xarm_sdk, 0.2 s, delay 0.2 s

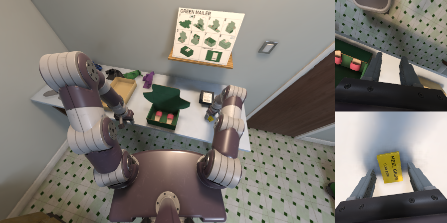R 507 -368 800, 0 0 -100, -43 90 0, 72. L 345 251 995, 1 -1 -100, 1 100 -1, 40. Base. Head 0 57. Camera 13 0 1645, 54 0 -84, 0 -100 0
right.set_servo_cartesian([507.0, -368.2, 800.2, -179.9, -0.2, -154.4])
right.set_gripper_position(647)
left.set_servo_cartesian([345.4, 250.6, 994.5, -179.6, 0.6, 179.6])
left.set_gripper_position(364)
base.move(0.0, 0.0, 0.0)
head.move(0.1, 57.1)

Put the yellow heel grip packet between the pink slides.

right.set_servo_cartesian([507.4, -368.2, 789.8, -179.9, -0.2, -154.4])
left.set_servo_cartesian([345.3, 250.7, 994.5, -179.5, 0.6, 179.6])
base.move(0.0, 0.1, 0.0)
head.move(0.2, 57.1)
